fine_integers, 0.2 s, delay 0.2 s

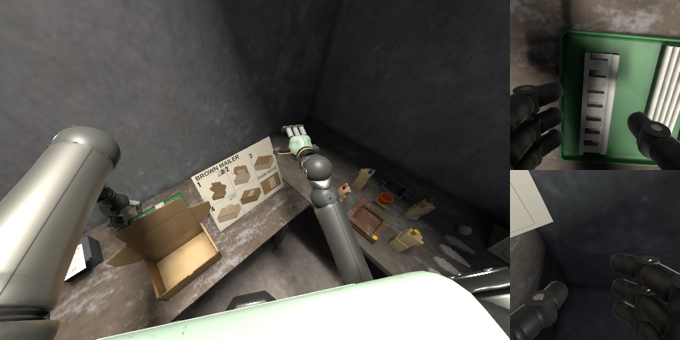R 637 -236 383, 97 0 -25, 25 0 97, 37, tips 0 -33 145, 23 22 146, 0 22 146, -23 22 146. L 553 465 107, 1 0 -100, 49 -87 1, 54, tips 0 37 145, 23 -35 147, 0 -35 147, -23 -35 147. Base. Camera 132 -13 796, 65 -11 -75, -17 -99 0
63746,-23561,38331,13917,13915,10825,3669,0,-3255,14525,2303,2184,14644,0,2184,14644,-2303,2184,14644,55254,46528,10699,30351,7873,72,5417,0,3698,14504,2303,-3489,14660,0,-3490,14660,-2303,-3490,14660,0,0,0

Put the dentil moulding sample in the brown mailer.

63771,-23567,38329,13906,13926,10813,2142,0,-2349,14529,2303,1408,14645,0,1408,14645,-2303,1409,14645,55226,46543,10627,30354,7877,59,5360,0,3652,14499,2303,-3522,14589,0,-3522,14589,-2303,-3522,14589,8,-8,-4
